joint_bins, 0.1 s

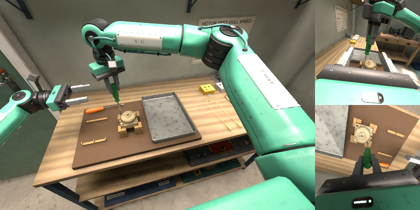R joints 106 10 -93 80 -76 92 -137, 609 40 265, 2 -1 -100, -45 89 -1, 21. L joints 52 48 -47 93 148 -58 104, 618 152 259, 0 -100 2, -100 0 0, 75. Torso joints 586. Base. Camera 136 -20 583, 71 -19 -68, -26 -97 0

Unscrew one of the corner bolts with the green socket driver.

130 128 127 128 130 128 154 0 128 128 128 128 128 128 128 175 128 128 128 128
